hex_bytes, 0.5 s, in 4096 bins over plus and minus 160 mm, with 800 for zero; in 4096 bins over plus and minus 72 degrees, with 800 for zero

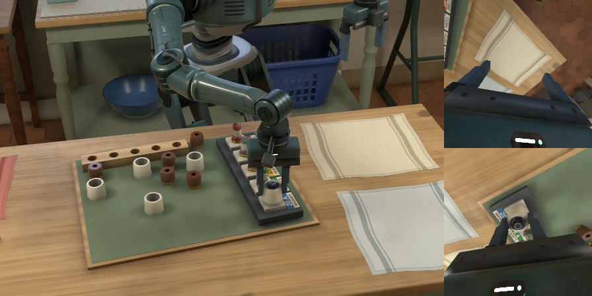R 93 946 1226, 0 100 0, -100 0 -5, 41. L 333 777 1565, 0 100 0, 81 0 59, 110. Base. Camera 1849, -1 56 83, 100 2 0

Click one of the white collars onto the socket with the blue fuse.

7FF805839800800800B6D800800800800800800000800800800
